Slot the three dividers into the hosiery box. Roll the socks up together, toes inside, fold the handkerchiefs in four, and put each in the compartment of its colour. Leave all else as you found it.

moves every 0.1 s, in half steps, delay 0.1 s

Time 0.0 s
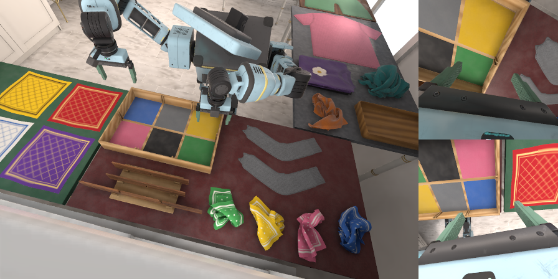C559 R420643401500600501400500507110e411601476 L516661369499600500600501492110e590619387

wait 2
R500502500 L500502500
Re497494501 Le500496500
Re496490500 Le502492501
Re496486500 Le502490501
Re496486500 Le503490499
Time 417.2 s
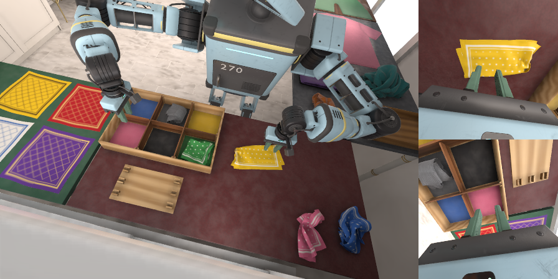C559 R435648359500600500479500402030e406592431 L581675345500600500402500522030e658623346

L477508500500494500506
L462510498500492500500
L451514500500490500508
L446514501499490497500e442512473
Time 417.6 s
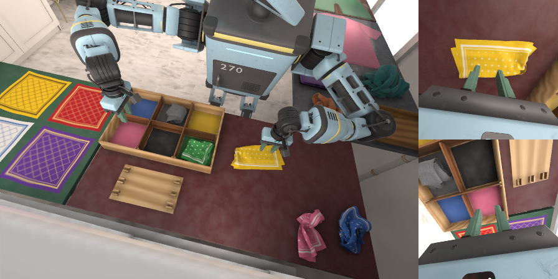C559 R435648359500600500479500402030e406592431 L575676344500600500402500517041e650626342

L444514500499488497504
L445514498500488500500
L447516499500490500504
L447516499500490500500
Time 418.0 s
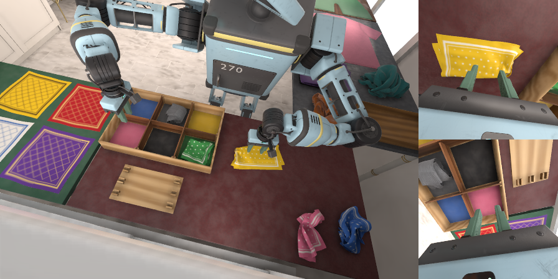C559 R435648359500600500479500402030e406592431 L564679344501600500400501510045e640628338

L447518499500488500503
L452526501498490499500
L463536501498492499500
L478546500
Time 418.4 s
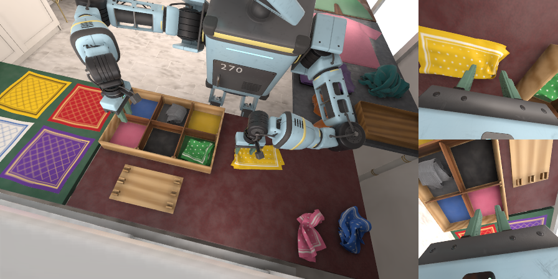C559 R435648359500600500479500402030e406592431 L553684344502600500400502502052e628632336

L492550499500498500500
L498544499
L500532500
L500516500
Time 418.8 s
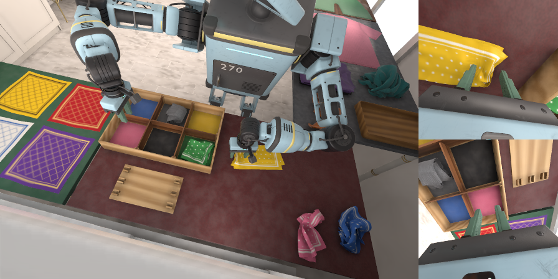C559 R435648359500600500479500402030e406592431 L550694344503600500400503499052e625637338

hold
hold
hold
L500502500
L500506500
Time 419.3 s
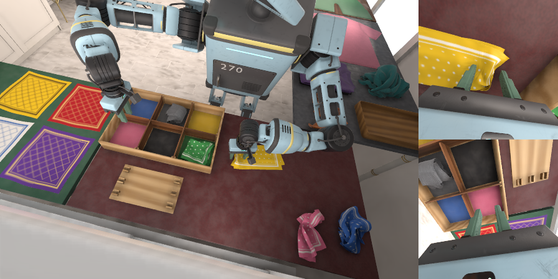C559 R435648359500600499479500402030e406592431 L550696344502600500400502499052e625638338

L499508502
L499508502
L500508500
L500508500
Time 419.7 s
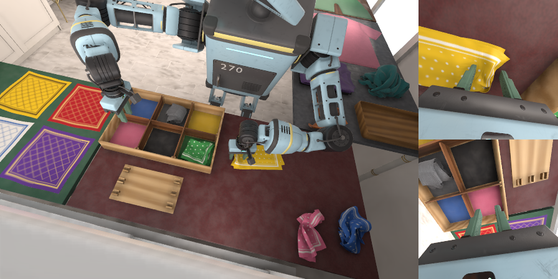C559 R435648359500600499479499402030e406592431 L550697344502600500400502499052e625639338

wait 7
L500506500
hold
hold
L502506501500500500496
L504508500
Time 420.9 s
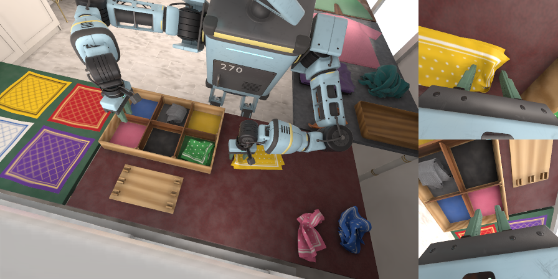C559 R435648359500600499479500402030e406592431 L550697344503600500400503499051e625639338

L506508500500500500495
L506508500
L506506500500500500495
L508508501
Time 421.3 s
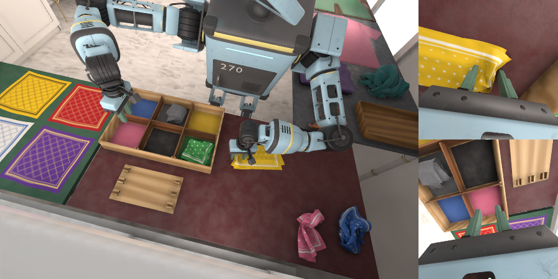C559 R435648359500600499479499402030e406592431 L550697344503600499400503499039e625639338

L506508500500500500495
L509508499
L506508500500500500496
L508508501
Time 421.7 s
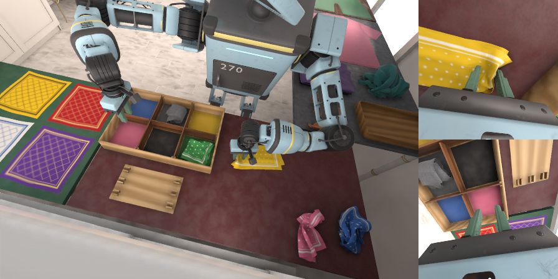C559 R435648359500600499479499402030e406592431 L552697344503600499400503499029e627639339

L506506500501500498496
L508508501
L506508500500500500496
L508506501
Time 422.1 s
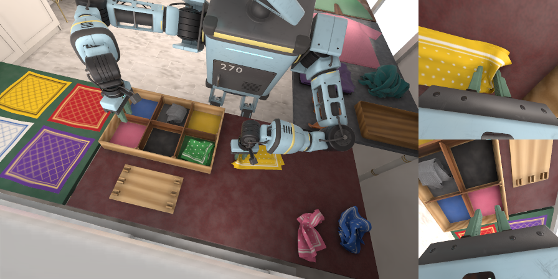C559 R435648359500600499479499402030e406592431 L553697344504600499400504499021e627638339

L506508500501500498495
L508508501
L508508501501500498495
L509506499
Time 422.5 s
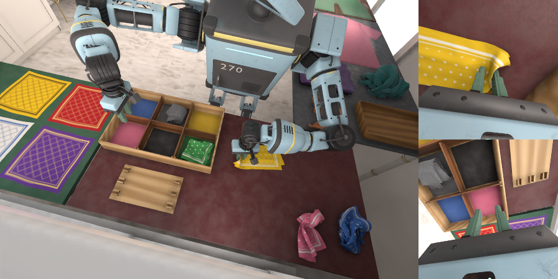C559 R435648359500600499479499402030e406592431 L554697344505600499400505499013e628638339

L509508499501500498496
L509508499
L506508500500500496497
L509508499
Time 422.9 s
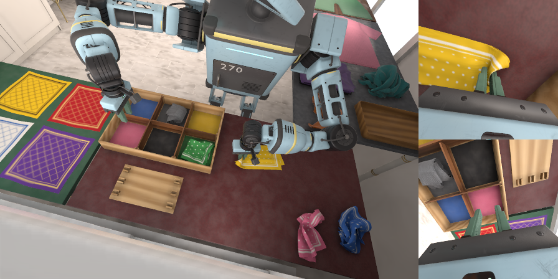C559 R435648359500600499479499402030e406592431 L555697344506600500400506499003e628638339

L506506500501500498497
hold
L504508500
L504508500501500498504
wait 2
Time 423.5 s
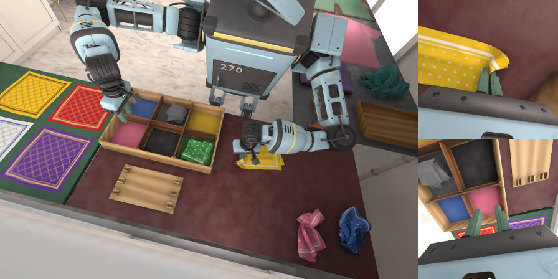C559 R435648359500600499479499402030e406592431 L555697344507600500400507499003e628638339

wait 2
L504496500499500502500
L511492500500500506500
L513482499500500511500
L513474501499502513500
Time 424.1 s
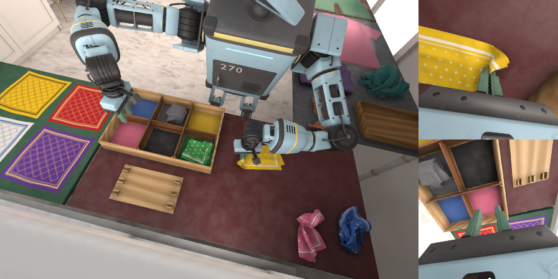C559 R435648359500600500479500402030e406592431 L556696344505600500400505499003e630638339

L515470501499502513500
L517470500501500513500
L518470498501500513500
L517472500499500513500
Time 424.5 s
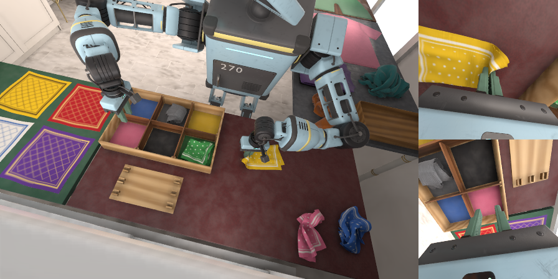C559 R435648359500600499479499402030e406592431 L560690344495600500400495500003e639635341

L515478501500500511500
L511484500501500509500
L504492500
L500498500
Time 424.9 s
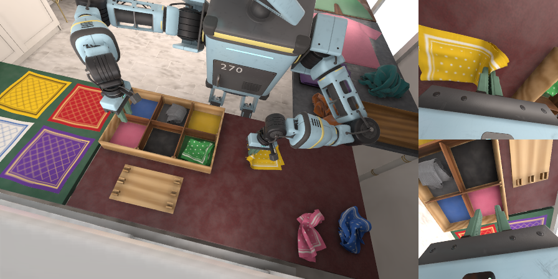C559 R435648359500600499479499402030e406592431 L563685344487599500401487500003e647632343

hold
hold
L506496500499500504500
L513490501499500508500
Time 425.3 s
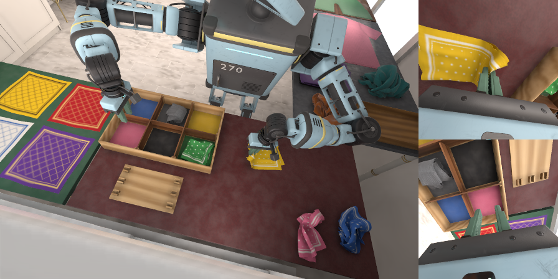C559 R435648359500600499479500402030e406592431 L563684344486599500401486500003e647632343

L521484502500498511500
L525480501501498515500
L528480500500500517500
L528480500500500517500
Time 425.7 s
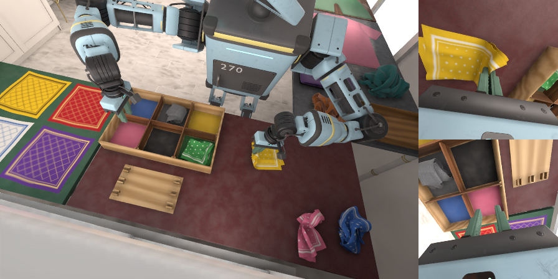C559 R435648359500600499479500402030e406592431 L567681345478598499402478499003e656630347

L530486501500500517500
L532492501500500517500
L534498500500500517500
L534502500499500519500
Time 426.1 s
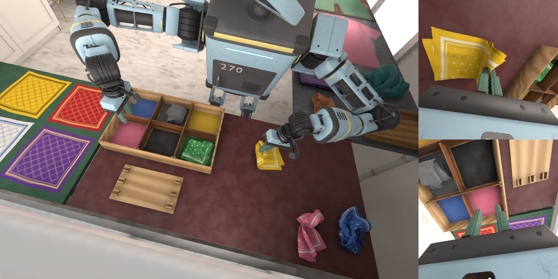C559 R435648359500600499479500402030e406592431 L573678345466594499406466499003e668626356

L534504500499500519500
L533504502500500517500
L533508502500500517500
L532514501500500517500
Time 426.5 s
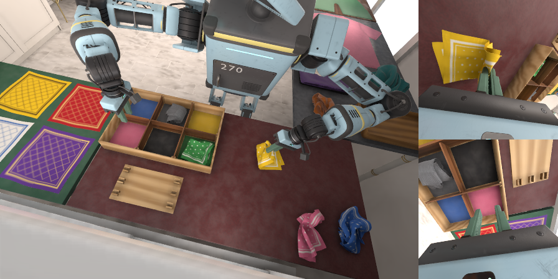C559 R435648359500600499479499402030e406592431 L580679345453588499412453499003e680621368

L530518501500500517500
L528520500500500517500
L527520502500500517500
L527520502500500517500
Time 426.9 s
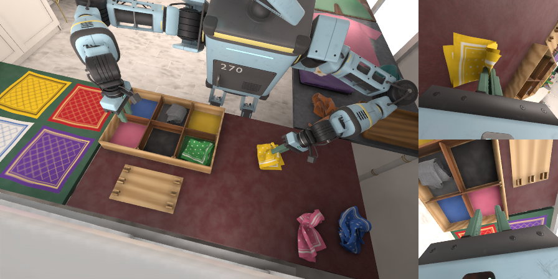C559 R435648359500600499479500402030e406592431 L587682345442581499419442499003e686617377

L525524501501500515500
L523526500501500515500
L521528502499500515500
L521528502499500513500
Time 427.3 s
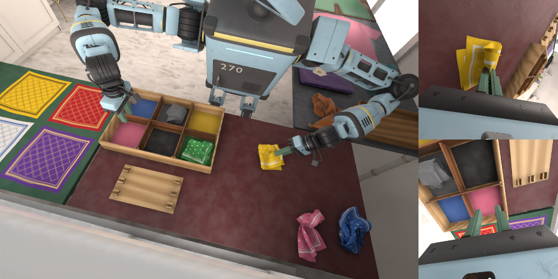C559 R435648359500600499479500402030e406592431 L592687345432573499427432499003e689614383

L516522502500502511500
L511516500499502508500
L504508500
hold
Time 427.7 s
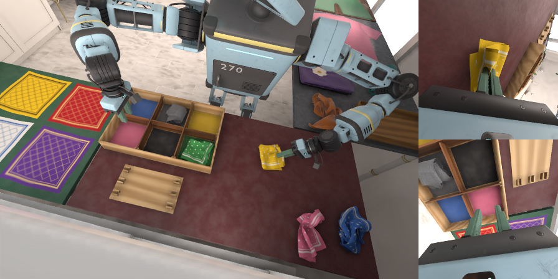C559 R435648359500600499479500402030e406592431 L596692345426567499433426499003e689614384

hold
hold
L500500500
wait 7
L496496500500500500514
L493494502500500500522
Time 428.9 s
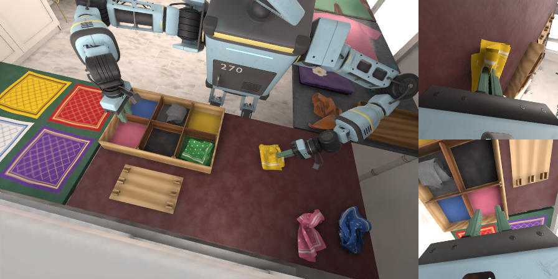C559 R435648359500600500479500402030e406592431 L596692346426567499433426500003e689614384

L504494501
L517496500
L525500501
L528504500
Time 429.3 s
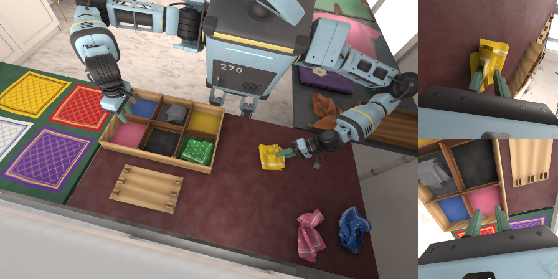C559 R435648359500600500479500402030e406592431 L597691346426567499433426500025e690613385

L522504500
L511502500
L506500500
L506500500
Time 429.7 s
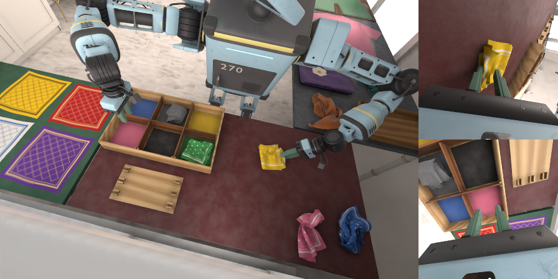C559 R435648359500600499479500402030e406592431 L601691346426567499433426500025e691611387

L506500500
L504500500
L504502500
L506502500e500500504
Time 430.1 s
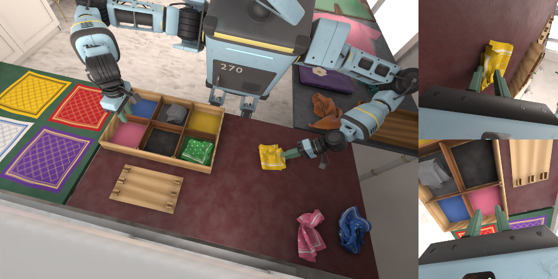C559 R435648359500600499479500402030e406592431 L602691346426567499433426500025e691610387

L511500500
L515500501501500498500
L516496498500500496500
L513494501502500490500
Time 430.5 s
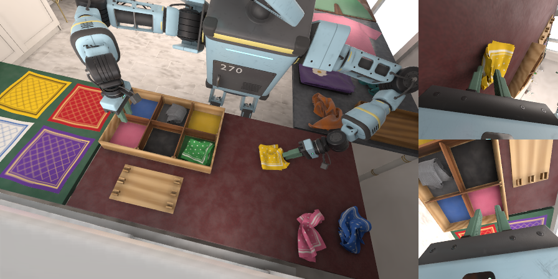C559 R435648359500600499479499402030e406592431 L604692346426568499432426500025e691609388

L506486500501500481500
L500480500501500475503
L497476497501500470500
L497476497501500470500e499502491
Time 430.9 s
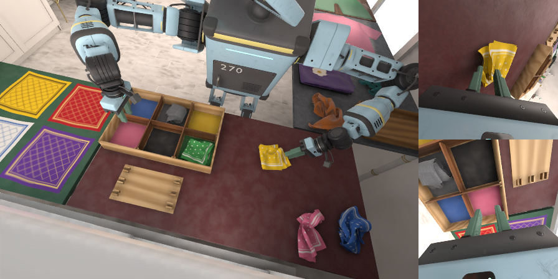C559 R435648359500600499479500402030e406592431 L606689346436577500423436499028e692607389

L499476497501500470500e494510489
L499476497501500470500e492522486
L500478500501498468500e491590507
L499476497501498468500
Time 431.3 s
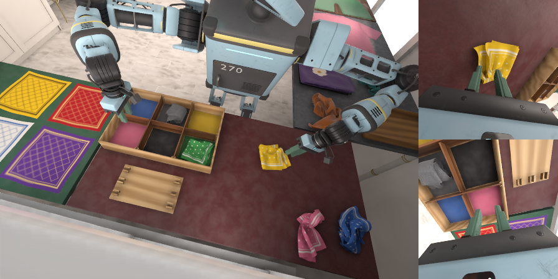C559 R435649359500600500479500402030e406592431 L606684345455589500411455500028e691609386

L506472496501496464500
L511470494499494463500
L504476495499496474500
L499486497499500485500
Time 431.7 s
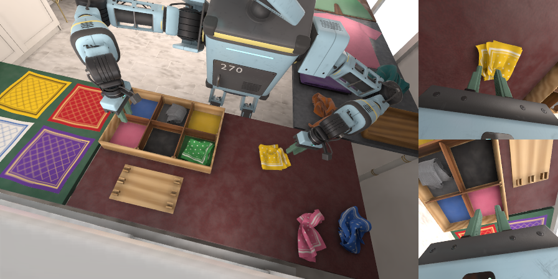C559 R435648359500600500479500402030e406592431 L606679345476597500403476499028e686629384

L500494500
L500498500
hold
hold
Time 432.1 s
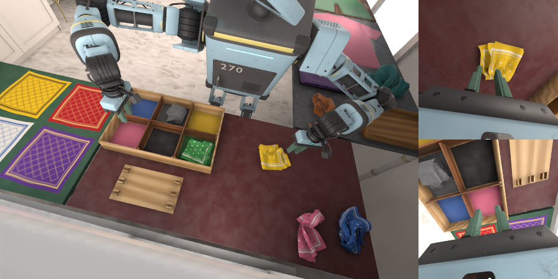C559 R435648359500600499479500402030e406592431 L606677345482598500402482499028e683632381

L499508497501500492510
L498518495502500484525
L495528492500500477500
L495534492500502472519
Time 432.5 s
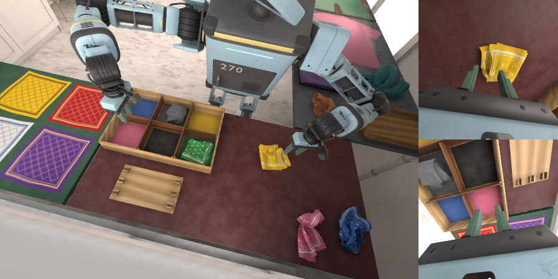C559 R435648359500600500479500402030e406592431 L606680344490600500400490499051e680636379

L494538493500502472500e456538464
L496538494500500477500e467518468
L500540496e487502482
L501540498499500497500e500494494
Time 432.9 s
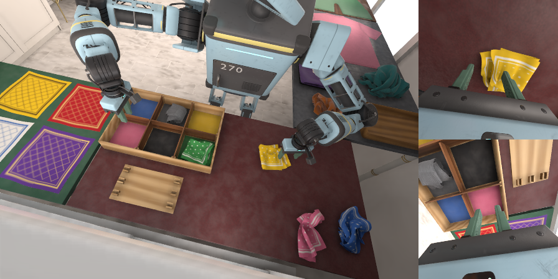C559 R435648359500600499479500402030e406592431 L605689342509600501400509499062e671644371

L500534500e503496499
L500522500e499500504
L500514500e499502504
hold
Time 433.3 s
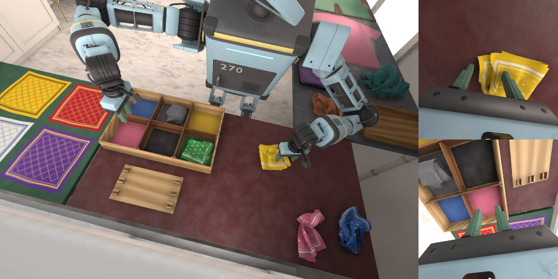C559 R435648359500600499479499402030e406592431 L605694342509600500400509499062e671644371

hold
hold
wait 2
L502502501
L502504501
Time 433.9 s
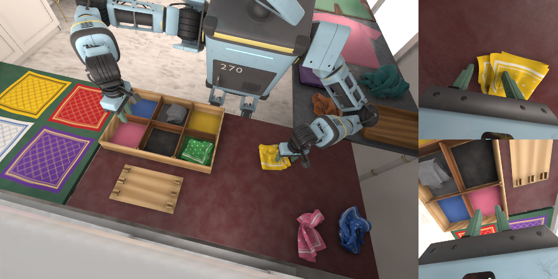C559 R435648359500600500479500402030e406592431 L605695342509600500400509499062e671644371

L500506500
hold
L500504500
L500504500
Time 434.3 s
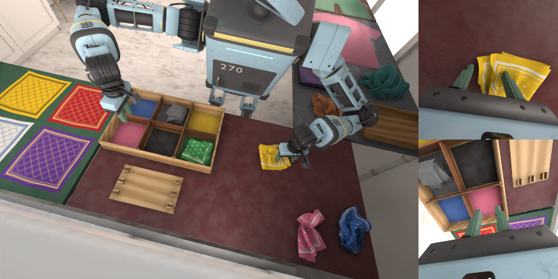C559 R435648359500600500479500402030e406592431 L605695342509600500400509499062e671644371

L502504501
hold
L500504500501500498500
hold
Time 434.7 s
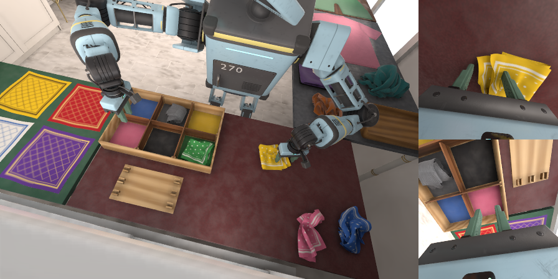C559 R435648359500600499479499402030e406592431 L605696342508600500400508499062e672644372

hold
L502504501501500498495
L499504502
L496504500501500498495
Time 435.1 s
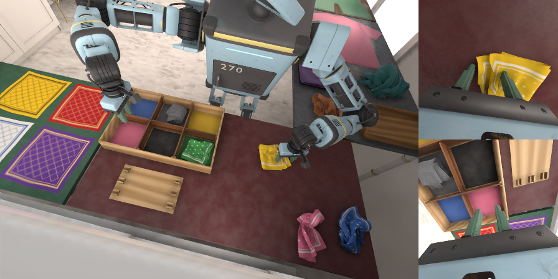C559 R435648359500600500479500402030e406592431 L605696342509600500400509499057e671644371

L496504500500500496500
L496504500500500496495
L494504500501500496500
L496504500501500496495
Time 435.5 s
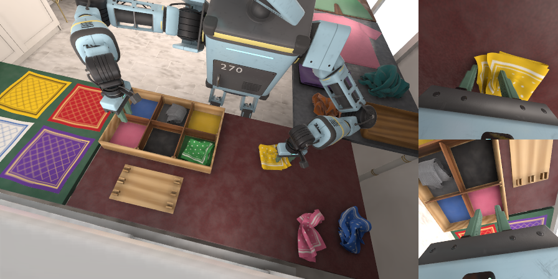C559 R435648359500600499479500402030e406592431 L604696342510599500401510499047e670646371

L496504500500500496500
L496504500500500496495
L493506502501500496500
L496504500502500494496
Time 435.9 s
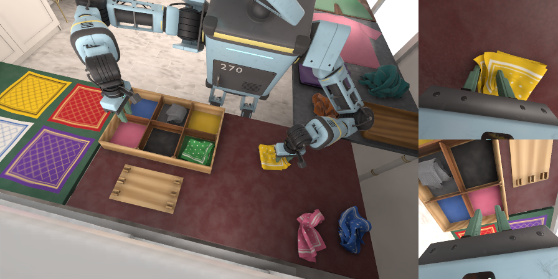C559 R435648359500600499479500402030e406592431 L603696342513599500401513500036e668647369

L496504500500500494500
L496506500500500494495
L493506502501500492500
L495504502501500492495
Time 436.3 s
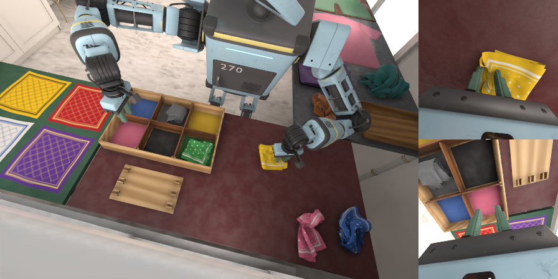C559 R435648359500600499479499402030e406592431 L601696342517599500401517500027e665649368

L493506502501500492500
L496506500501500492496
L493506502500500494500
L496506500501500496495
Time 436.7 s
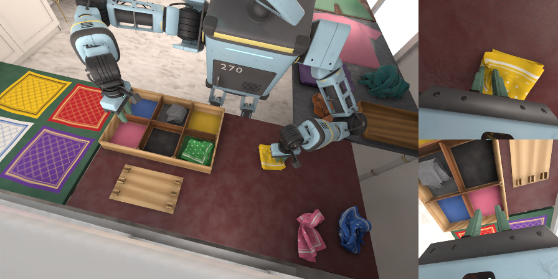C559 R435648359500600499479500402030e406592431 L600695342522598500402522500017e662651365

L494506500
L496506500500500500497
L496506500
L496506500500500500497
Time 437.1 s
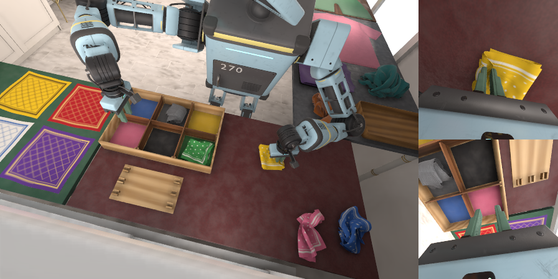C559 R435648359500600499479500402030e406592431 L599696342523597500403523500009e660651365

L493506502
L496506500500498500497
hold
L497504501
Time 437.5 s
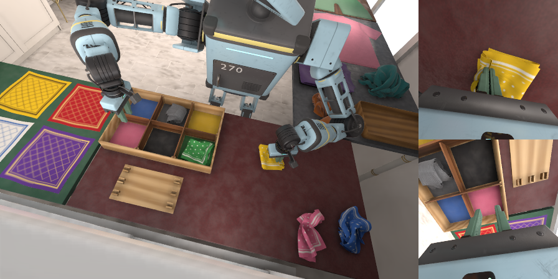C559 R435648359500600499479499402030e406592431 L598696342523597500403523499001e659652364

L497504501502500501504
hold
hold
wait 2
L498498499500500506500
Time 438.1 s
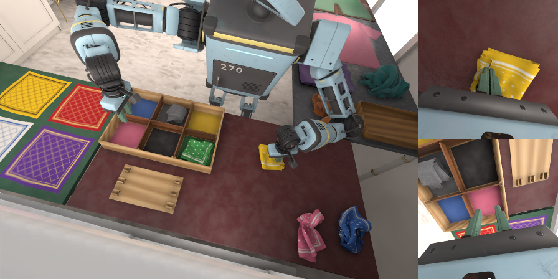C559 R435648359500600499479499402030e406592431 L598696342523597501403523499001e659652364

L496496499499502515500e523480502
L496492499500502522500e536466505
L494484500501500526500e540466513
L489478500499500525500
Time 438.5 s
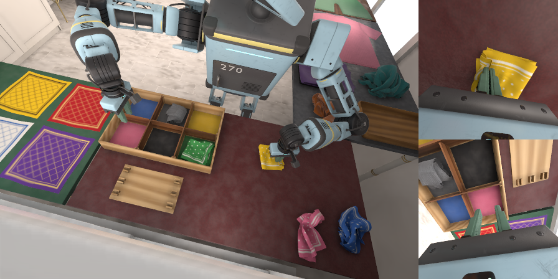C559 R435648359500600500479500402030e406592431 L597695342514599500401514500002e663648365

L485480501499500519500
L481480499
L479480498
L477480500
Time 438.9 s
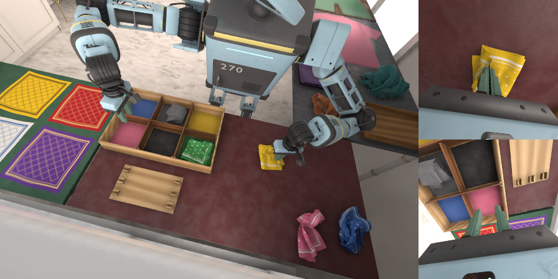C559 R435648359500600499479499402030e406592431 L594690342500600500400500500002e667645366

L478482500
L483486500
L487488499e493492484
hold
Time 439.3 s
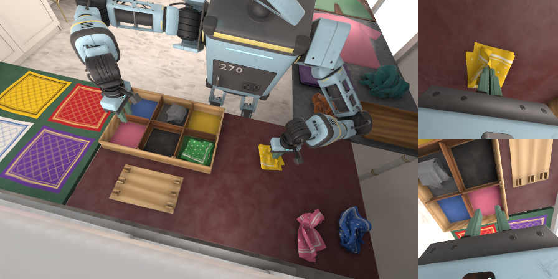C559 R435648359500600500479500402030e406592431 L590686342500600500400500500002e662647363

L498498499501500503500
hold
hold
hold
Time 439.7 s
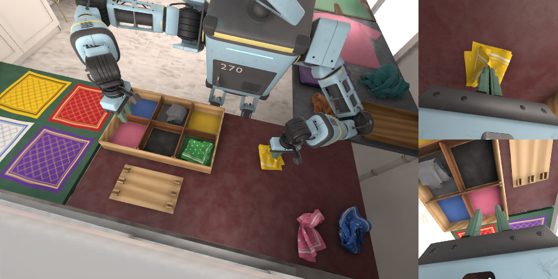C559 R435648359500600500479500402030e406592431 L589686342500600500400500500002e663645362

R516500498500502496500 L496488499498496499490e498488489
R534498496497504490503 L494474500498490499500e498474478
R552496492494504483500 L491458496500484500500e495462468
R566496491493506478500 L488448498502482501500e492456465
